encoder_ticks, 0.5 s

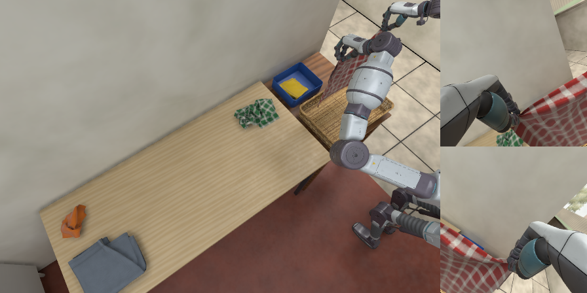R joints 144 41 -81 94 71 -84 52, 830 -145 506, 17 0 -98, 98 1 17, 0, tips 20 48 153, 30 58 153, 5 62 154. L joints 136 40 -72 96 65 -89 52, 830 142 487, 18 1 -98, -98 0 -18, 0, tips 20 -46 154, 31 -63 155, 7 -62 154. Torso joints 376. Base. Camera 367 1133 1500, 37 -22 -90, -58 -82 -4
3687,2510,1124,3118,2860,1094,2645,0,20,48,153,30,58,153,5,62,154,3593,2500,1232,3141,2783,1036,2645,0,20,-46,154,31,-63,155,7,-62,154,376,0,0,2048

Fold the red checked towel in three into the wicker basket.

3671,2523,1123,3135,2848,1104,2651,0,26,83,136,28,37,143,7,50,148,3578,2497,1229,3149,2769,1043,2657,0,26,-84,136,28,-36,142,7,-51,148,376,0,0,2048
